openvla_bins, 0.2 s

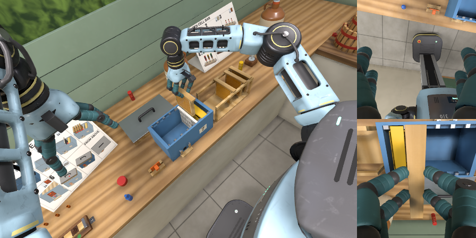R 14 -118 721, 16 56 81, -76 60 -27, 16, tips 19 -16 130, 19 16 131, -19 16 131, -19 -16 131. L -200 47 368, 15 57 81, 64 -68 36, 112, tips 19 66 131, 19 -66 131, -19 -66 131, -19 66 131. Base. Camera 1673, -15 -57 -81

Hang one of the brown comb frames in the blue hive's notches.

100 151 118 128 128 128 4 128 128 128 128 128 128 128 128 128 128 128 128 128 128 128 128 128 128 255 128 128 128 128 128 128 128 128 128 128 128 128 128 128 128
